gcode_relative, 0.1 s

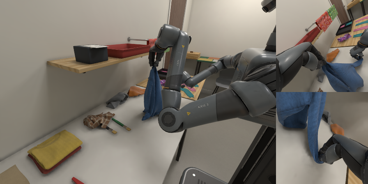R 491 -217 830, -1 -1 -100, 97 26 -1, 0, tips 14 35 124, 24 49 124, 6 52 127, -13 48 121. L 521 1 1150, 17 -18 -97, -69 68 -25, 0, tips 13 -47 121, 23 -43 122, 6 -56 129, -13 -47 121. Base. Camera 232 672 1317, 47 -77 -43, -85 -53 2

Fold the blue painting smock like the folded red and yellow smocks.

T1 G91 G1 X0.0 Y0.0 Z0.0 A0.0 B0.0 C0.0 S26.3
T1 M100 (thumb) 0.0 -20.0 2.0
T1 M100 (index) 1.0 15.1 0.0
T1 M100 (middle) 0.0 15.1 0.0
T1 M100 (ring) -2.0 18.4 0.9
